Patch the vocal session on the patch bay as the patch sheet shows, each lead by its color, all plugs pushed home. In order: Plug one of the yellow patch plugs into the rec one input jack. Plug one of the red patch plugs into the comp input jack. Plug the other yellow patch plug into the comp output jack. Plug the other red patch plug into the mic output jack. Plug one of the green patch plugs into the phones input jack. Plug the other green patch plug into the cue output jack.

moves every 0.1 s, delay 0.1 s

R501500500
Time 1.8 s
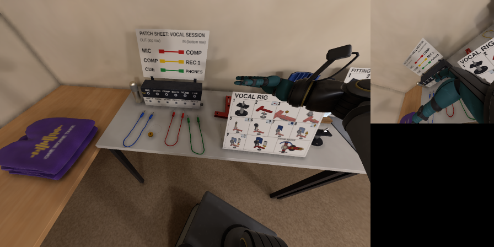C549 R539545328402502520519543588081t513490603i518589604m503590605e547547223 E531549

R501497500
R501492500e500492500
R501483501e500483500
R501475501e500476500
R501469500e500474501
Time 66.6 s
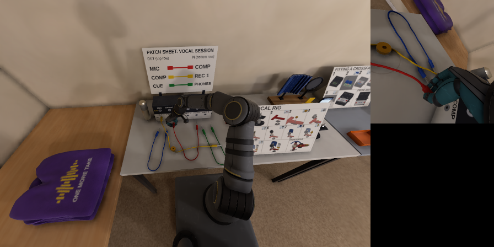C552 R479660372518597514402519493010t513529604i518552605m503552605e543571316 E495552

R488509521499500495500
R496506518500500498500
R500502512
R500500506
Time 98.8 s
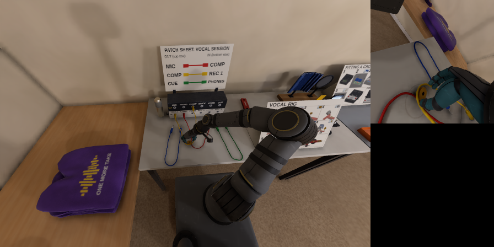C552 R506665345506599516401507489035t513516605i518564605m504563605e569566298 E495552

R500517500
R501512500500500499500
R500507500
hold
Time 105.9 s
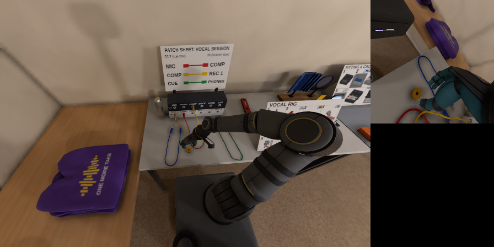C552 R505656333507598516401509488034t513516605i518563605m504562605e568558285 E495552

R527460535509507511500t500506499i499497500m500498500e524509472
R533465543510509511500t500501500i499500500m500500501e522512481
R536479549508510508500t500507499i500496500m500498500e518513495
R537493552507511505500t499498500i500499500m500499500
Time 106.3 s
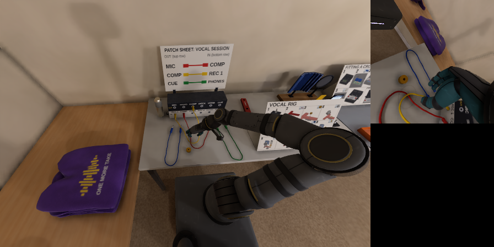C552 R514643344497596526400498496027t513521604i517560605m504560605e576561276 E495552

R537510552505511502500
R535523551503511500500
R534533549499511499500m500501500
R534537549496511498500
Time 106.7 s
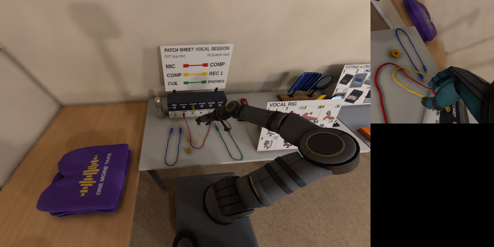C552 R527644363496594533401493509027t512519604i517559605m503559605e581567282 E495552

R534532550491511498500
R533526549488511498500
R527523541487509498500
R520523531489507498500
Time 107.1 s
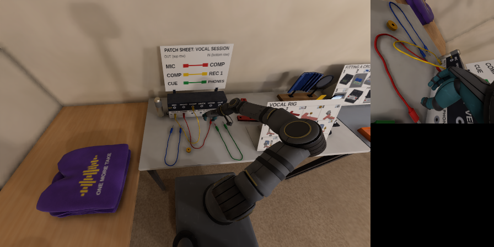C552 R539655380501597524403496522028t512519604i517559605m503560605e580576297 E495552

R511520518
R504516508497502499500
R501510502
hold
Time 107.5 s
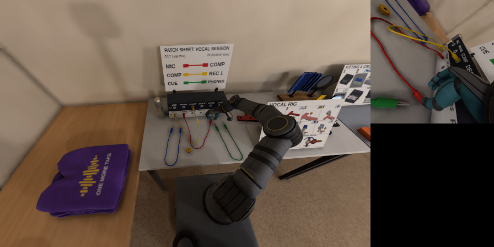C552 R545663387503599514404499528028t512519604i517559605m503560605e578584306 E495552

hold
hold
hold
R500504500
R501509500500501500500
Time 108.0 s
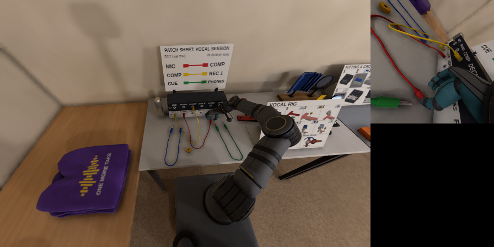C552 R545664388504599513404500529028t512519604i517559605m503560605e578584306 E495552

R501514501
R500516501
R500515501
R500513500
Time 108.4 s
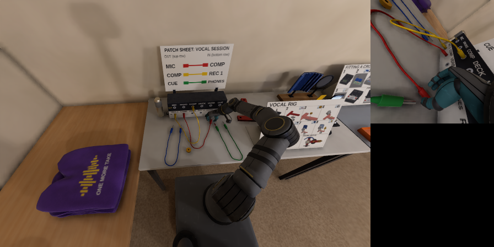C552 R545669388504599513404500529028t512519604i517559605m503560605e578586307 E495552

R500508500
hold
hold
Rt500502500i501499500m500497500
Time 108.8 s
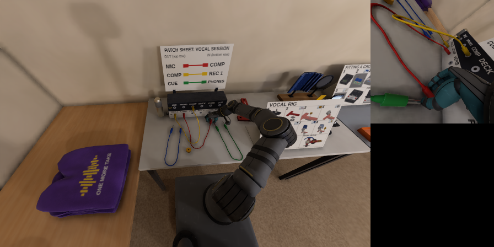C552 R545672388504599514404500530028t512519604i517559605m503560605e578588308 E495552

Rt500508500i501493500m500492500
Rt500505500i500496500m500496500
Rt501505499m500499499
R501502499t501510498i499493499m500498499
Rt502515495i500490497m500495498
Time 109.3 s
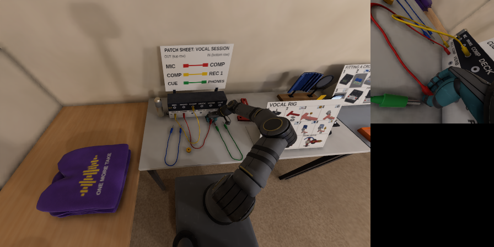C552 R545672388504599514404500530019t513524604i518556605m503555605e578588308 E495552

Rt501513496
Ri500491497m500496499
Rm500496499
R501498499
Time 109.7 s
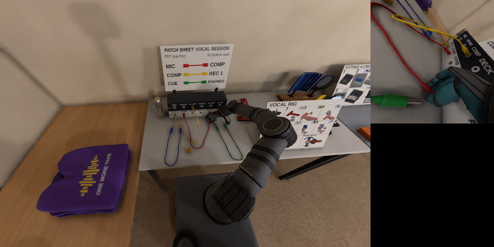C552 R545672388504599514404500530010t513530603i518553604m503553604e578588308 E495552

R501495498t501510497m500496499
R501488496
R500481494
R501477492
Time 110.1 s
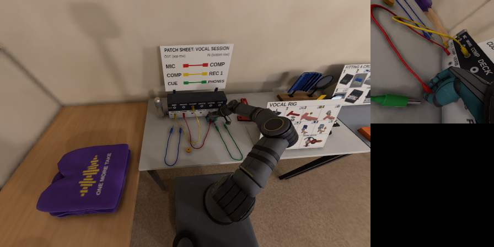C552 R545670387504599514404500529010t513530603i518552604m503553604e578587307 E495552

R500477492
R501482494
R500488496t501512496i500491498m500496499
R500493498
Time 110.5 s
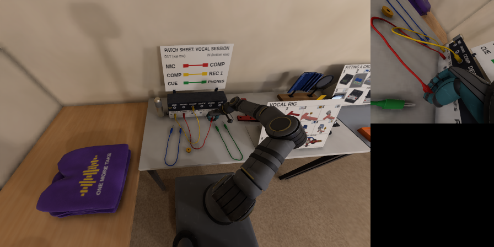C552 R545663384504599514404500530010t513530603i518552604m503553604e578581304 E495552

hold
R500499500m501495498
hold
hold
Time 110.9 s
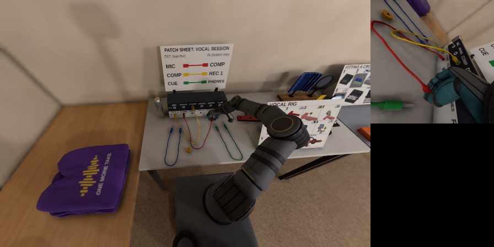C552 R545661384504599514404500530010t513530603i518552605m503552605e578580303 E495552

R500493500501499500500
R499484500502498500500
R497468499504496499500
R495456499505494498500
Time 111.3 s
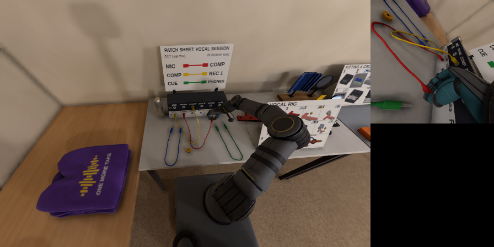C552 R545659384504599515404500529010t513530603i518552605m504552605e578579302 E495552

R489447498507492498500
R482446498507491498500
R470450497506490498500
R460456498505490498500
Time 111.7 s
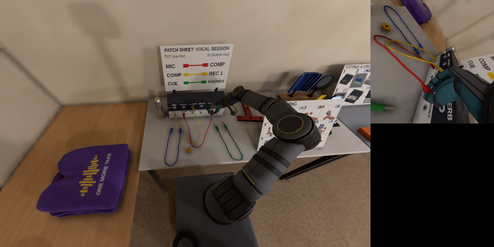C552 R542642384505597523402500520010t513530603i518552605m504552605e576571297 E495552

R451463497504490497500
R446470497503490497500
R442482496501491498500
R440493497499492498500
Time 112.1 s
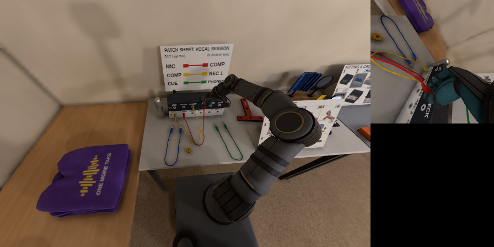C552 R526627383505596529400503508010t513530603i518552605m504552605e568564296 E495552

R439504497497492498500
R438512498496492498500
R441520498495493498500
R447528499494495499500
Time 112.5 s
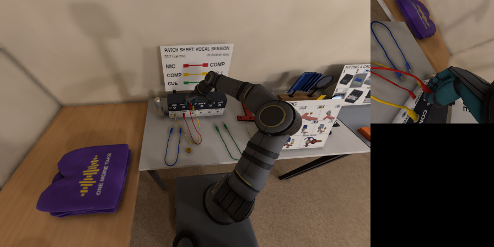C552 R504627382505596526400506497010t513530603i518552605m504552605e560564303 E495552

R456535501494497499500
R466539503494499499500
R477535506495500500500t502513496i499491497
R486527508497500500500
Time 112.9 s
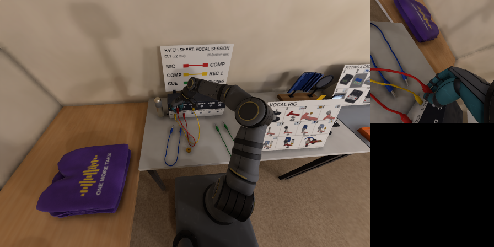C552 R487639382506598519401507492010t513530603i518552605m504552605e551571314 E495552

R493515508
R497507507500500500500
hold
hold
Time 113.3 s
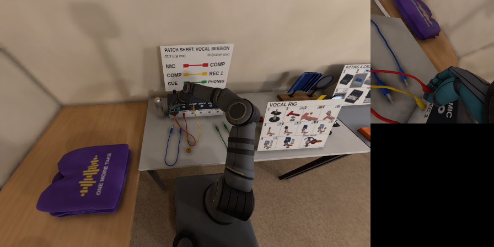C552 R483646384506599516401507492010t513530604i518552605m504552605e547577319 E495552

hold
R501499500
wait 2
R501499502
R500499505499500500500
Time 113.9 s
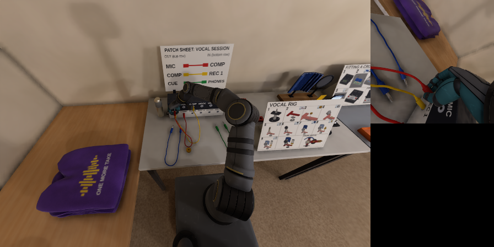C552 R483646385506599516401507492010t513530604i518552605m504552605e547577319 E495552

R500499508
R500500510498500500500
R500500511
R500500512
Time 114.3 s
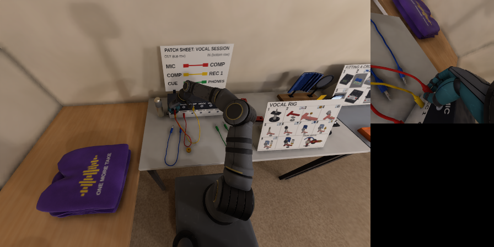C552 R483646387506599515401507492010t513530604i518552605m504552605e545579320 E495552

R500499511
R500500510
hold
hold
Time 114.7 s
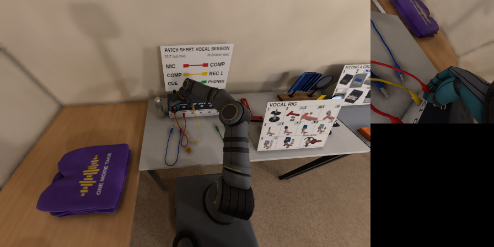C552 R483646391506599514401507492010t515530604i518552605m504552605e543583323 E495552

hold
Rt500510497i499493498m500496499
R501499501t500503499i500498499m500499500
R501499500t500499500i500501500m500501500
R501500498t500499500i500501500m500501500
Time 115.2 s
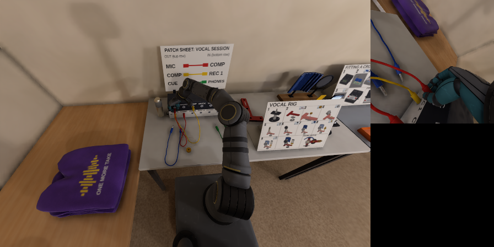C552 R482646391506599514401507492011t515529604i518553605m504553605e543583323 E495552

R501501491502500500500t500498500i500502500m500502500
R501502484503500500500t500498500i500502500m500502500
R501502478503500500500
R501503478503501500500
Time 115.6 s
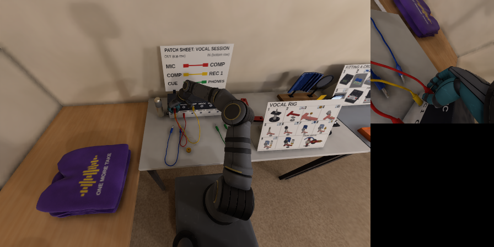C552 R482647388506598517401507492016t514527604i518555605m504555605e545580321 E495552

R501502484t500498500
Rt499497500
hold
Rt498501500i500497500m499498500
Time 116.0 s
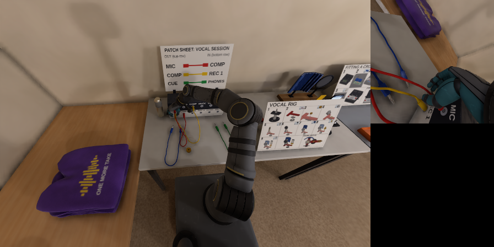C552 R482648383506598519401507493019t514524604i518556605m504555605e548575317 E495552

Rt499504500i500495500m499496500
Ri500495500
Rt500503500i500495500m500495500
Rt500503500i500495500m500495500
Rt500503500i500495500m500495500
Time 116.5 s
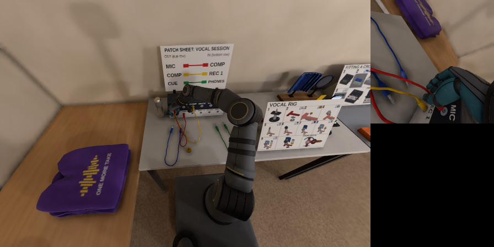C552 R483648383506598519401507493011t513528604i518550605m503551605e548575317 E495552

Rt500503500i500494500m500495500
Rt500503500i500494500m500495500
Rt500503500i500494499m500499500
Rt500504500i500494498
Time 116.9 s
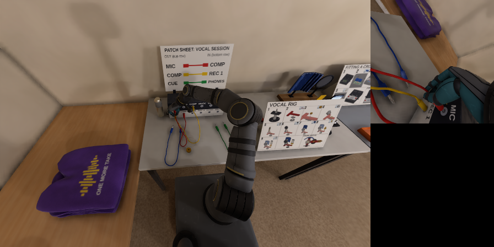C552 R482648383506598519401507493003t513530604i518545606m503546606e548575317 E495552

R501500501t500505500m500501499
Rt500506500
Rt501514495i498491497m501494498
Rt502524489i497484493m501490496
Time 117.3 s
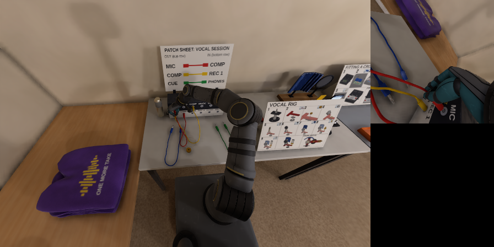C552 R483648383506598519401507493001t513531605i519543606m503547605e548575318 E495552

Rt502520491i498485494m500491497
Rm500492497
hold
Rt503524490i499485493m501492497
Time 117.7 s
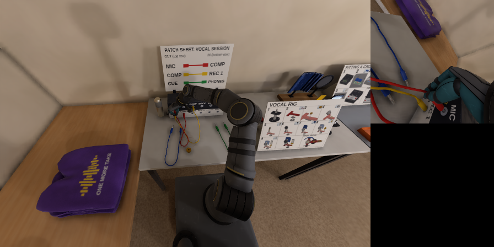C552 R482648383506598519401507493000t513531605i517541605m503544605e548575318 E495552

R501499501t503524489m501492496
Rt503525489i499484492
Rt503526488i498483492
R501500502t504529485i498481490m500490495
R501500504t504530485
R500500507t504532483i497480489m499489494
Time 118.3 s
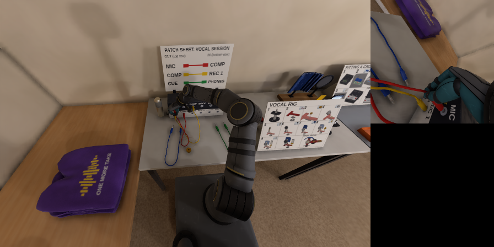C552 R482648383506598519401507493000t513532605i518540605m505544605e548576318 E495552

R500500510t504535480i497477487m499488493
R500500512t505538476i496475484m498487492
R501500512t506539475i496474484
R501500511m500487492
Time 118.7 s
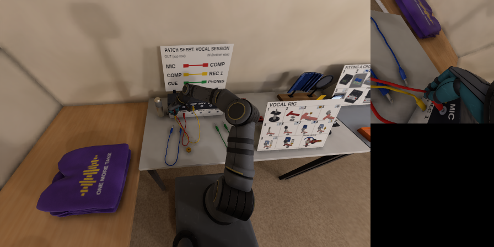C552 R482648385506598518401507492000t513532605i518540605m505543605e547577320 E495552

hold
Ri496474483
hold
hold
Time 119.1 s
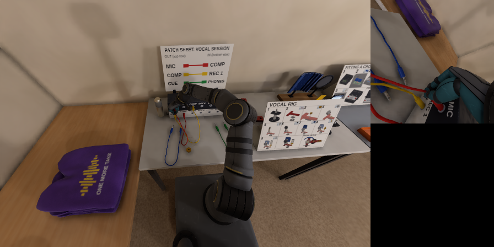C552 R482648387506598518401507492000t513533604i518541605m503542605e546578320 E495552

hold
R502498505t505538476i496474484
R502498506t503528485i498483491m501494496
R501499507t500505497i500505500m500508500
R501499507t499488500i500512500m500514501
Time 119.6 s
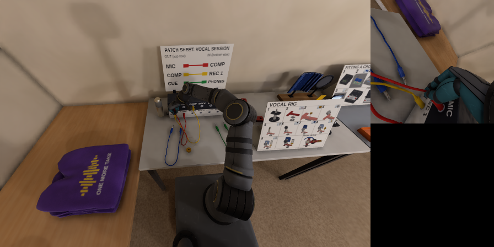C552 R482648387506598518401507492000t513533604i518541605m503543605e546579320 E495552

R501499506t499484500i500519500m500512500
Rt498482501i500518500m501514500
R500500499t499491501i500509500m501507500
R501500497t500498500i500502500m500503500
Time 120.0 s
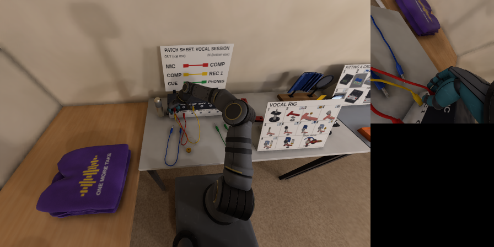C552 R482648389506598519401507493024t513521604i518558605m503557605e545579320 E495552

R501499497m500499500
R501499497
R500498496t500501500
R500497496
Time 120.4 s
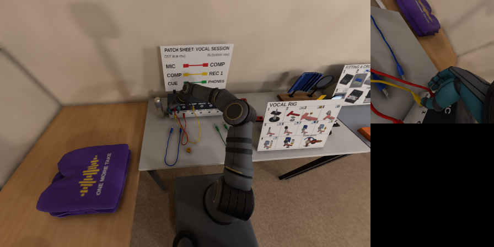C552 R482648388506598519401507493029t513518604i518560605m504560605e546579320 E495552

R501490496
R502485496500499501500
R509480494502499503500
R518479492505498505500
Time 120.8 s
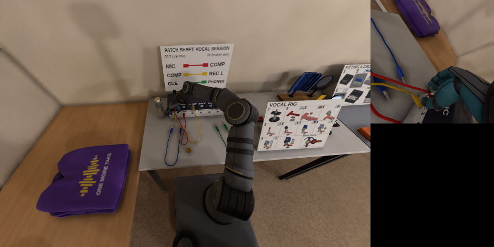C552 R482645386506598519401507493028t513519604i518560605m504560605e546577319 E495552

R535484490508497508500e541489479
R548491489510496509500e553495475
R559497489510495507500e554500472
R562500489509495504500
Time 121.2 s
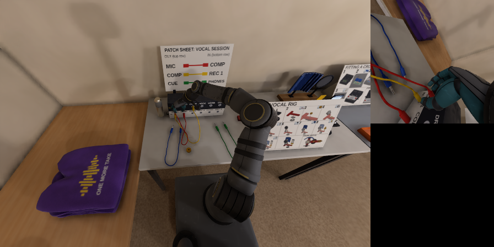C552 R492639383497596527401500490028t513519604i518560605m504560605e559573312 E495552

R563503489506495500500
R562506489503496496500
R560514490500496494500
R558522491498496493500
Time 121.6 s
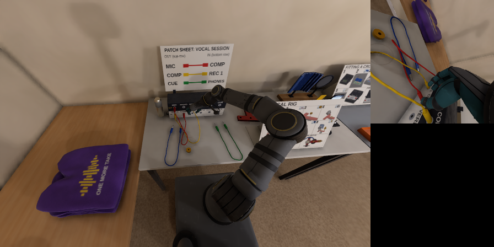C552 R514640379494593536401499484028t513519604i518560605m504560605e573573301 E495552

R558528492495496494500
R559530492492496495500
R558529492488496498500
R556528493486496500500
